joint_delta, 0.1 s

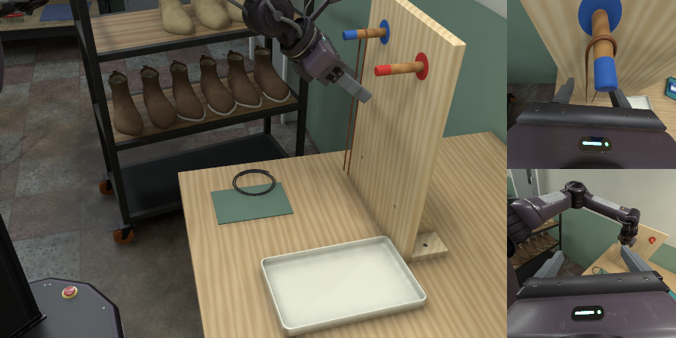R joints 58 32 -23 141 -63 1 -95, 314 78 1292, 10 98 -18, 95 -4 31, 110. L joints 121 52 -125 82 -69 -28 -19, 654 490 1107, 51 56 -65, 74 -68 0, 64. Torso joints 740. Camera 1033 -237 1528, -52 61 -60, 76 64 0

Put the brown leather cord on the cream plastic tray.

L497500499491509501491500
